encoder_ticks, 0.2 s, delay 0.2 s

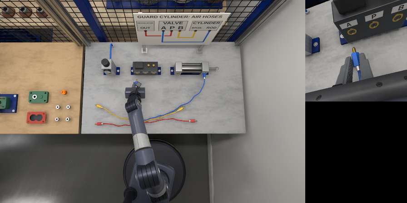R joints -29 33 76 -21 29 30, 630 275 54, 67 17 -72, 25 -97 0, 16. Torso joints 331. Base. Camera 412 117 1125, 13 3 -99, 24 -97 0
1715,2427,2917,1805,2377,2389,16,331,0,0,2048

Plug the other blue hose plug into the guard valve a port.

1727,2452,2856,1846,2413,2338,0,331,0,0,2048
